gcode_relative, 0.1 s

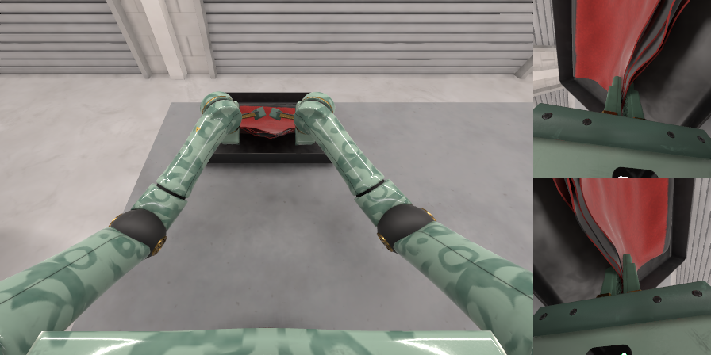R 674 -104 859, 64 1 -77, 77 1 64, 5. L 674 99 861, 64 -1 -77, -77 0 -64, 5. Base. Head 0 54. Camera 160 0 1312, 58 0 -81, 0 -100 0

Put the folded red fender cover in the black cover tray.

T1 G91 G1 X-2.4 Y-0.6 Z-6.8 A0.1 B1.1 C-0.1 S0.3
T2 G91 G1 X-1.7 Y0.1 Z-6.6 A-0.1 B1.8 C0.0 S0.0
